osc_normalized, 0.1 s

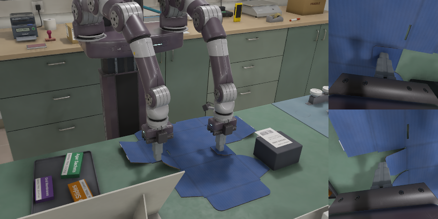R 535 -91 51, 1 -1 -100, -1 100 -1, 0. L 536 163 22, 0 1 -100, -1 100 1, 0. Base. Camera 1343 -424 689, -81 36 -46, 40 92 1

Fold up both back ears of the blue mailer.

[0.001, 0.108, 0.037, 0.000, 0.000, 0.000, 0.99, -0.002, 0.000, 0.002, 0.000, 0.000, 0.000, 0.99, 0.000, 0.001, 0.001]
